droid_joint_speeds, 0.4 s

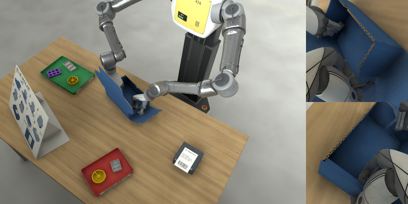R joints 49 47 -69 102 69 -62 -21, 576 -180 820, -4 -33 -94, 13 93 -33, 3, tips 17 34 121, 20 58 123, 7 48 68, -11 47 60. L joints 64 42 -95 101 37 -31 -5, 639 55 843, 49 13 -86, 5 98 18, 0, tips 18 -42 120, 20 -60 120, 7 -46 74, -11 -44 66. Torso joints 799. Base. Camera 1223 614 2052, -47 -36 -81, -65 76 4

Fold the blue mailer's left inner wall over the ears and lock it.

[0.00, 0.00, 0.00, -0.01, 0.00, 0.00, 0.00, 1.00, 0.003, -0.002, 0.002, 0.000, 0.000, 0.000, 0.000, 0.000, 0.000, 0.000, 0.000, 0.000, -0.10, -0.03, 0.06, 0.00, -0.20, -0.06, 0.05, 1.00, 0.003, -0.009, -0.002, 0.000, 0.010, -0.003, 0.000, 0.000, -0.007, 0.000, -0.002, -0.011, 0.000, 0.000, 0.000, 0.000]
